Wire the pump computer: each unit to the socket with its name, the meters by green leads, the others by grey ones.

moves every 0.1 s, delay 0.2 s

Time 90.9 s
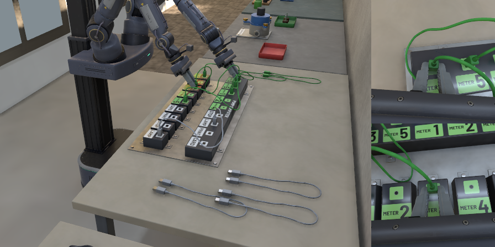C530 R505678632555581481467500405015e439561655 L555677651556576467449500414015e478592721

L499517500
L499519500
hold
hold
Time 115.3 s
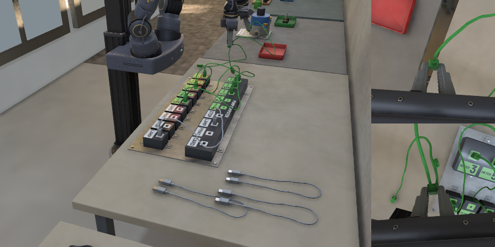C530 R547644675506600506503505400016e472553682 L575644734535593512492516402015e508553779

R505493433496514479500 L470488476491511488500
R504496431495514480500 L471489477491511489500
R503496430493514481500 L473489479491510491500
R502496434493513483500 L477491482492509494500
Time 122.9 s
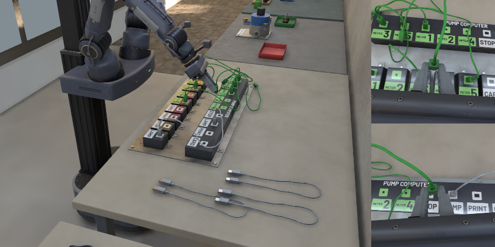C530 R524654569563577486480499402015e430556596 L504654622561577479468500405015e447553689

R505536514500496500500 L493536491
R502524507 L496524497
R500513503 L498513500
hold
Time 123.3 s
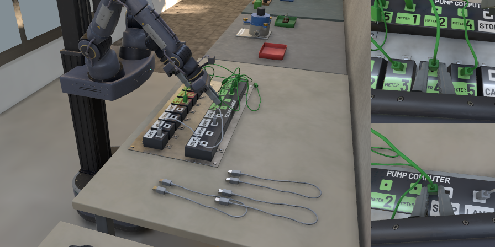C530 R528671577564577491488499401015e440565589 L500672615561577479467500405015e442563671

R499500501 L500501502
hold
hold
hold
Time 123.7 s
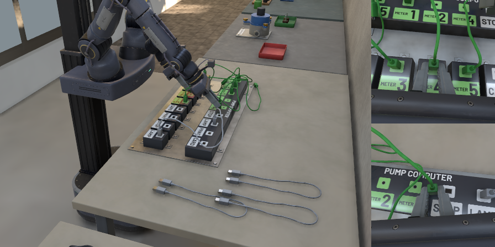C530 R528673577564576491488499401015e442567588 L500674615561577479467500405015e440566668

hold
R501501503
R503503506
R505503510
R507501514
R508499516
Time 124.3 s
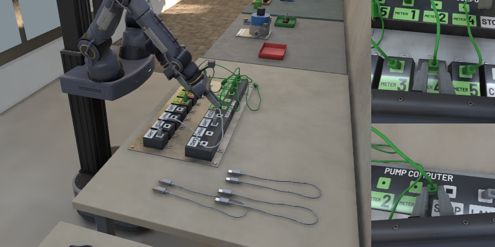C530 R528674578564576491488499401015e443567588 L500674615561577479467500405015e440566668

R508499516
R508499515
R507499514
R503498507
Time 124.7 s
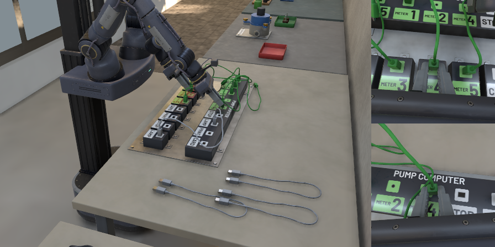C530 R531675583564576491488499401015e447567593 L500674615561577479467500405015e440566668

R498498500
R497498498 L499499501
hold
hold
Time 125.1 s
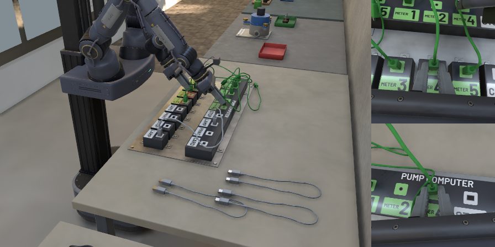C530 R533674586564576491488499401015e448567596 L500674615561577479467500405015e440566668

hold
L499501502
L499503502
R500501502 L499505502
R500503502 L499505502
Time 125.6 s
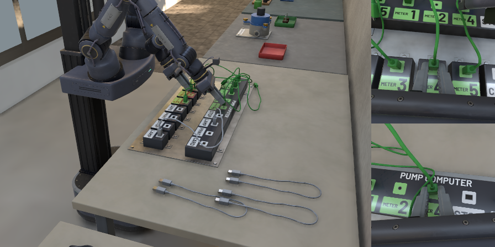C530 R533674586564576491488499401015e448567595 L500674615561577479467500405015e440566668

R500505501 L499506502
R499505501 L500506502
R499507501 L499506502
R500508501 L499508502
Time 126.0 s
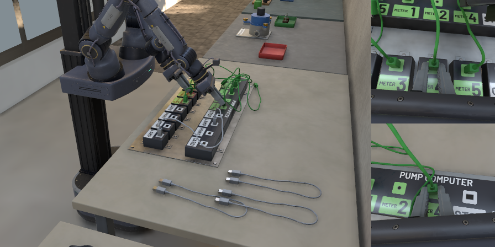C530 R533675586564576491488499401015e449567595 L500676616561576479467500405015e439567666

R500510501 L499510502
R500511501 L499511502
R500513501 L499513502
R500515501 L500515502
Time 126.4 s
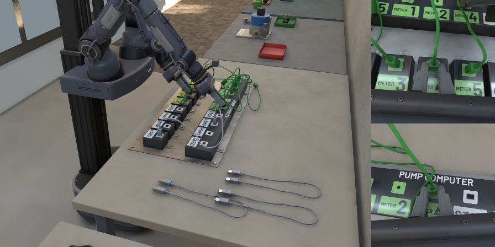C530 R533676586565576491488499401015e449568594 L500677616562575478467500405015e437569665

R500517501 L499514502
R500519501 L499516502
R500499500500500501500 L501501500500500501500
R500499501500500502500 L500501501501500502500
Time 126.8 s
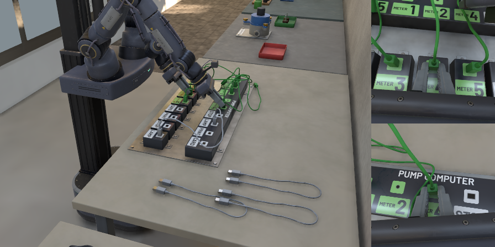C530 R533677586566575491488499401016e450570593 L500678616563575478468500405015e435570663

hold
hold
hold
hold
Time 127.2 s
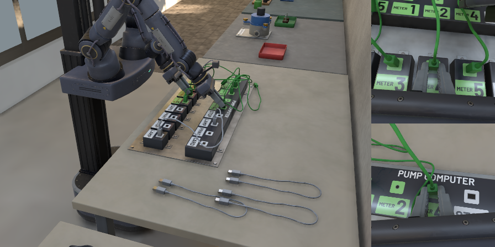C530 R533677586565576491488499401015e450569594 L500678615562576479468500405015e436570664

L499499501
hold
hold
hold
R500499501500500500515 L499499501500500500515
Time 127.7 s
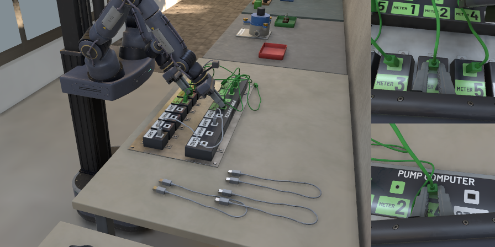C530 R533677586565576491488499401015e450569594 L500678615562576479468500405015e436569664

hold
hold
hold
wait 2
R499499501 L499499502
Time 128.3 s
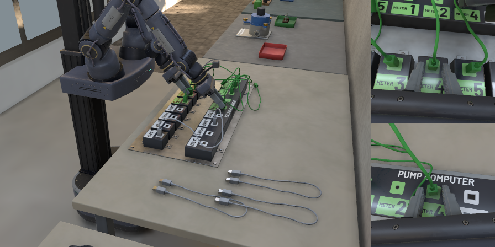C530 R533677586565576491488499401030e450569594 L500678615562576479468500405030e437569664

R496496501 L495494503500501501500
R493493502501500501500 L490486505502503500500
R490489503502500502500 L487475506505509498500
R489486504505502503500 L485467506509517495500
R488483504508504504500 L489463504513525492500
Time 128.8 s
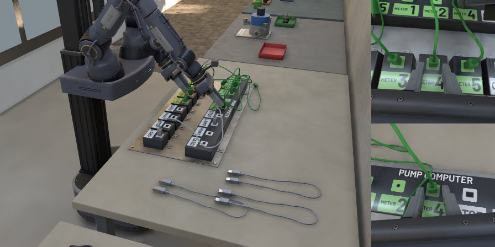C530 R531676586564577492488500401030e448568594 L497674616561576478465502407030e437567667

R489482504512506506500 L494464503517530489500
R491484504516508508500 L503470505521531487500
R494485505519509510500 L511477508524529486500
R495486504519511511500 L521486513526525486500
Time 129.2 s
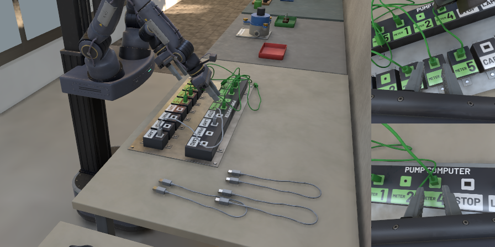C530 R527669587558582498481512403030e442563595 L493659618561574471435526428030e439557680

R496485504519513511500 L529492517528523485500
R495485504517513511500 L534497519529523487500
R495484504516514512500 L536498520529525489500
R498484504514515513500 L538498521528527491500
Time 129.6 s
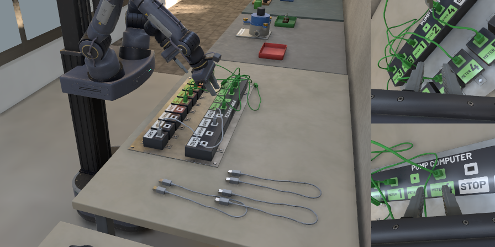C530 R525663588546588513462533414030e441561597 L503654623566572477425559471030e446554686

R502485503512515514500 L538498521528527492500
R506488503510515515500 L538498521528528492500
R511490502507516516500 L538498521528529492500
R515494502504517516500 L539498521527529492500
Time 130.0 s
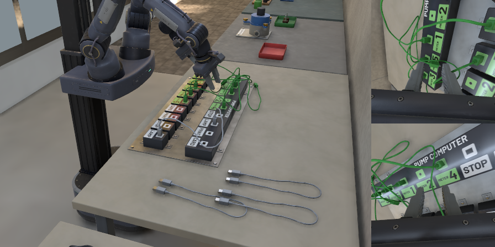C530 R525657589532592522438538431030e443561600 L519654631566572481432569526030e456554690

R518496501502518515500 L538497520526529492500
R519497500501520515500 L540497520525531492500
R520496500499522514500 L540497520524533492500
R520496501497522513500 L540497521523533491500
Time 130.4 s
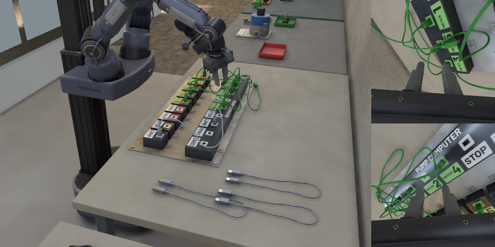C530 R531655589516596522416525452030e454567606 L535653640566573481461555574030e466554696

R518496501496522512500 L539497520523532490500
R515497499496520510500 L539497520525530488500
R512498499496517507500 L536497518525527487500
R508499499497512505500 L526497514519521489500
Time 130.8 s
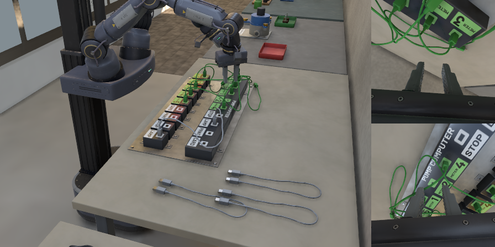C530 R540653589503599514402506480030e466577611 L552652648565572475506528596030e474556704

R504499500498507503500 L516498509512513493500
R501499500499503501500 L508498504506506496500
hold
hold
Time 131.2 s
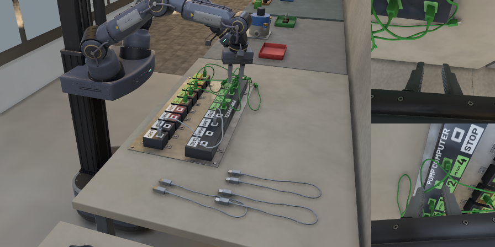C530 R543653589498599511400499495030e472584613 L562652653567570475532503595030e479558707

L498500501500500500500
R499499501 L499500501
hold
R499499500
hold
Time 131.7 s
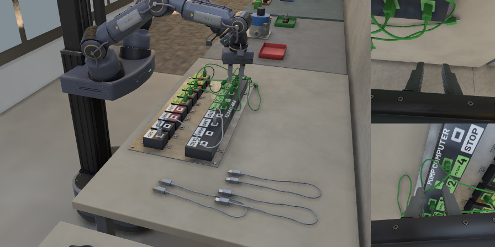C530 R543653589498599510400499495030e472584613 L563652653568569476534500594030e479558707

hold
hold
B501503500
B502511500
R499499501 B504523500
